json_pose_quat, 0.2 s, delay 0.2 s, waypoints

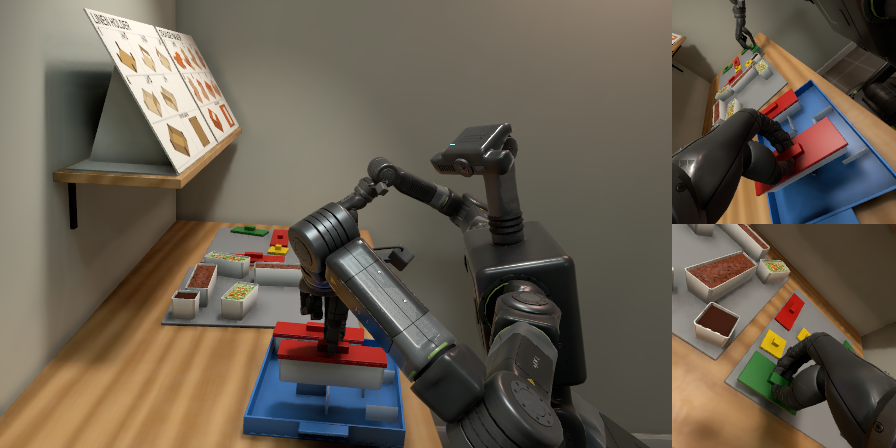R 453 -403 912, 0 0 -100, 97 23 0, 10, tips 15 30 125, 23 55 125, 5 55 125, -10 43 56, -22 42 51. L 384 314 966, -2 -1 -100, -7 100 -1, 11, tips 15 -33 124, 23 -59 125, 6 -59 125, -10 -43 56, -22 -41 51. Base. Camera 306 1130 1365, 10 -96 -25, -99 -12 7
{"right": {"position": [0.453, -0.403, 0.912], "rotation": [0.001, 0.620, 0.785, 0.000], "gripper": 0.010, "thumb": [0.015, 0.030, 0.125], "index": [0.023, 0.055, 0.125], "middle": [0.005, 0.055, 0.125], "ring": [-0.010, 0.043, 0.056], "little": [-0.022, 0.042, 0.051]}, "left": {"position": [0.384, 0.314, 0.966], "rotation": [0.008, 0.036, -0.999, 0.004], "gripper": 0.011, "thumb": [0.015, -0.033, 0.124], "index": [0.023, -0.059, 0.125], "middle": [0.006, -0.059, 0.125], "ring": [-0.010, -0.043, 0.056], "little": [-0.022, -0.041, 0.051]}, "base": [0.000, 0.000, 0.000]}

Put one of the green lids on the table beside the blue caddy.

{"right": {"position": [0.452, -0.403, 0.913], "gripper": 0.000, "thumb": [0.017, 0.052, 0.117], "index": [0.021, 0.045, 0.121], "middle": [0.005, 0.043, 0.120], "ring": [-0.010, 0.042, 0.057], "little": [-0.021, 0.041, 0.052]}, "left": {"position": [0.364, 0.355, 0.956], "rotation": [0.013, 0.038, -0.999, 0.002], "gripper": 0.000, "thumb": [0.018, -0.054, 0.117], "index": [0.022, -0.050, 0.123], "middle": [0.006, -0.049, 0.121], "ring": [-0.010, -0.044, 0.056], "little": [-0.021, -0.041, 0.051]}}
